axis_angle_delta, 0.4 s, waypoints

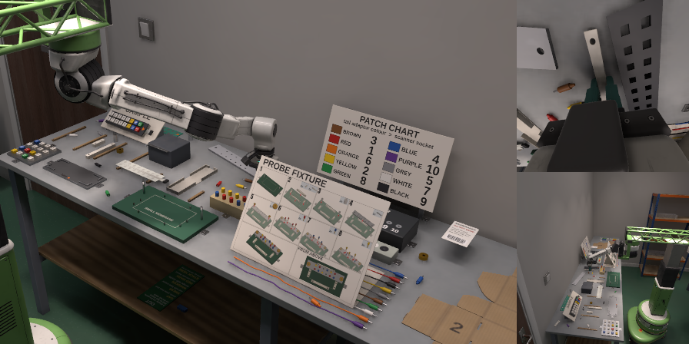R 815 -314 13, 0 0 -100, 1 -100 0, 15. Base. Camera -671 -1339 1079, 71 50 -49, 59 -81 3

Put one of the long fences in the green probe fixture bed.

position: -0.1 0.0 10.5; rotation: -0.48 -0.86 0.16 0.2; gripper: 0.7
base: 0.0 0.0 0.0
